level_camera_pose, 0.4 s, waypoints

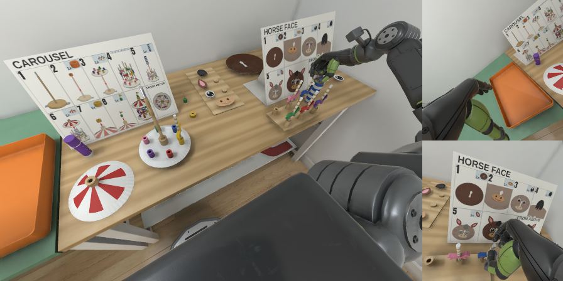R 398 353 547, -31 95 -3, -7 1 100, 10, tips 17 29 106, 18 64 108, 6 44 74, -10 40 66, -22 39 60. L -571 184 -31, 0 100 -1, 48 -1 -88, 96, tips 15 12 123, 21 -106 124, 4 -106 125, -13 -107 122, -28 -104 102. Base. Head -29 54. Camera 486, 0 81 58, 100 0 0
R600588387469595497493501600010t500500500i500500500m500500500r500500500l500500500 L357546242500600499548499412096t500500500i500500500m500500500r500500500l500500500 B500500500 E500500

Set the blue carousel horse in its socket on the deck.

R600588387469595497493501600001t500504500i501492500r500500499
